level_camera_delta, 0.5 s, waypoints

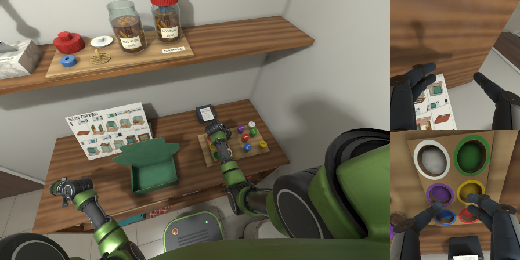R 162 867 489, -3 99 13, -97 0 -25, 43, tips 0 -31 146, 12 30 147, -12 30 147. L -631 800 209, -45 82 35, -89 -38 -25, 66, tips 0 42 145, 12 -41 147, -12 -41 147. Base. Camera 939, 0 83 56, 100 0 0

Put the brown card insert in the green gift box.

R497539497500499500500t500500500i500500501m500500501 L500500500500500500501t500500500i500500500m500500500 B500500500
